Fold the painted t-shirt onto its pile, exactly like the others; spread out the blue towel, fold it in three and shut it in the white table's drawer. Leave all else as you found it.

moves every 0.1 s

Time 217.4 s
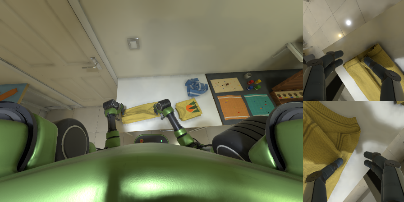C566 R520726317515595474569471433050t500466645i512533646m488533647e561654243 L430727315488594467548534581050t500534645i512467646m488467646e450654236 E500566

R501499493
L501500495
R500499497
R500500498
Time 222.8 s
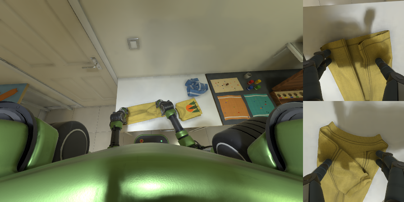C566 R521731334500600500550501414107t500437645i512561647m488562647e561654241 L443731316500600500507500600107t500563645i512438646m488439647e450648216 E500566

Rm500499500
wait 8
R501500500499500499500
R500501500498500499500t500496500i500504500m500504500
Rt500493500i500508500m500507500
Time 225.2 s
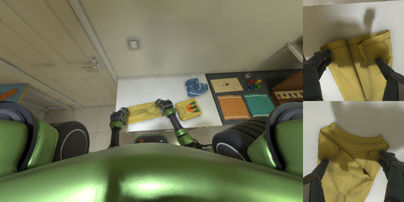C566 R521731336500600499550499414122t500430645i512569646m488569646e560654243 L443731315500600500507500600107t500563645i512438646m488439647e450648216 E500566

R500490499e500491500 L500491499e500491500
R500482499e500482500 L500482499e500482500
R500476499e500474500 L500476499e500474501
R500476499e500474501 L500476499e500474501
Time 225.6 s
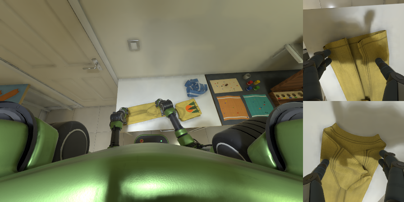C566 R521731335500600499550499414122t500430646i512569646m488569646e560653243 L443731315500600500507500600107t500563645i512438646m488439647e450647216 E500566

R500482499e500481500 L500482500e500481501
hold
hold
hold
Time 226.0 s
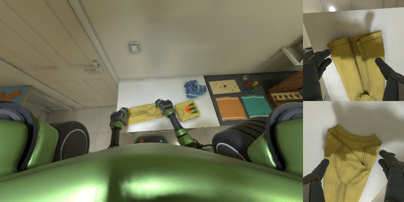C566 R521731335501600499550499414121t500431646i512569646m488569646e560654243 L443731316500600500507500600107t500563645i512438646m488439647e450648217 E500566

Rt500501500i500499500m500499500 Lt500499500i500501500m500501500
R501499499500499500500t500509500i500490500m500490500 L500499501500501500500t500491500i500510500m500509500
R501499498501497500500t500512500i500488500m500487500 L500499504500503500500t500488500i500513500m500512500
R502499497501494500500t500511500i500488500m500488500 L500498509500506500500t500488500i500513500m500512500
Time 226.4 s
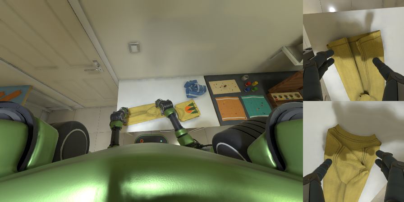C566 R521731335501600499552499414102t500440646i512559647m488559647e560654243 L443731316500600500509500600089t500554646i512448646m488447647e450649217 E500566

R503499496501490500500t500511500i500488500m500488500 L501498514500510499500t500488500i500512500m500512500
R504498495502486499500t500511500i500488500m500488500 L501498521499514499500t500488500i500512500m500512500
R504497493502482499500t500511500i500488500m500488500 L501498526499517499500t500488500i500512500m500512500
R504497492503480499500t500511500i500488500m500488500 L501497530499519499500t500488500i500512500m500512500
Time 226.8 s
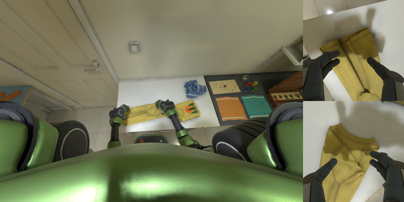C566 R522731334502600501564500423077t500452646i512546647m488546646e561654241 L443731323501600499524501597062t500540646i512461646m488461647e450651223 E500566

R505497492502479499500t500511500i500488500m500488500 L501496532499521498500t500488500i500512500m500512500
R505498491502478500500t500511500i500488500m500488500 L501496533499522498500t500492500i500507500m500507500
R506498491502478500500t500512500i500488500m500488500 L500496534499522498500t500493498i500506499m500506499
R505498491503477500500t500512500i500489500m500490500 L501496534499522498500t500497500i500503500m500503500
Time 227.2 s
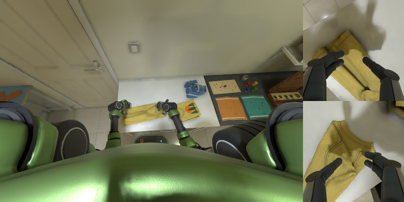C566 R523730331502600503579501438053t500464646i512534647m488534647e561654238 L443730332502600497543502590044t500531645i512470646m488469646e449653235 E500566

R505497492503478499500t500507498i500495499m500495499 L501496533499522498500t500494499i500504500m500505500
R505497491503478499500t500503500i500497500m500497500 L501496533499522498500t500485496i500511498m500511498
R506497491502478499500t500506498i500496499m500496499 L501496533499522498500t500498500i500502500m500502500
R506498490502477499500t500515497i500489498m500489498 L501496533499522498500t500503501
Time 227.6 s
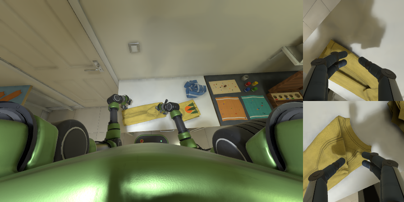C566 R525730329501600507592501462037t500473645i512527646m488527646e561653236 L444729344503600495566502575028t500522643i512477645m488476646e447655248 E500566

R506498491502477499500t500503500i500498500m500498500 L501496532499522499500
R505498491503478499500t500497501i500501501m500501501 L501496532499522499500
R505497491503478499500 L501496532499522499500
R506497491503478499500i500503501m500503501 L501496533499522498500
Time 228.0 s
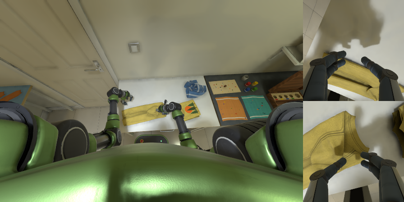C566 R527729326501600510598501482034t500474645i512525646m488525646e560653235 L444728353503600494580502560036t500527645i512474646m488474646e444654263 E500566

R506497491502478500500 L501496533498521498500
R506498491502478500500i500501500 L501497533498521498500
R506498491502479499500 L501496532499520498500
R505498492502481499500 L501496528499519498500
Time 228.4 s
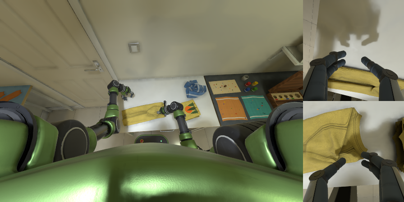C566 R529728324498599512600501506036t500473645i512526647m488526647e559653234 L444727363503600491592501540036t500527645i512474646m488474646e441650279 E500566

R504498493501484499500 L501496523500516499500
R503498495501488500500 L501497517500512499500
R502498496501492500500 L501498511500508500500
hold
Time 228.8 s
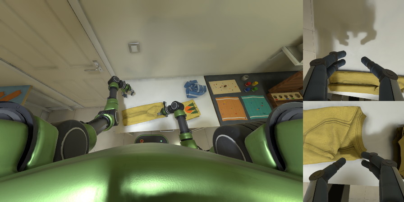C566 R530728322497599514598500522037t500473645i512526647m488526647e559653234 L444727370503599490597500525036t500527645i512474646m488474646e440646289 E500566

L500499502500502500500
hold
L500499499
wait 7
R499500500
